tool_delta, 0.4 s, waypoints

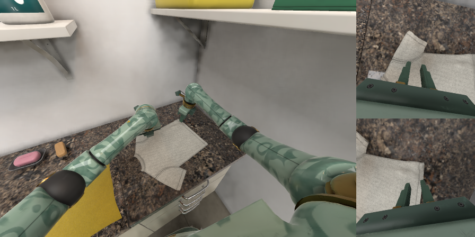R 29 485 518, -21 97 15, 54 -2 84, 26. L -158 483 405, -20 90 38, 91 2 41, 26. Base. Head -20 43. Camera 967, 0 68 73, 100 0 0

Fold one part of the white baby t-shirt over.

R452487478512488448500 L419526449485483532500 B500500500
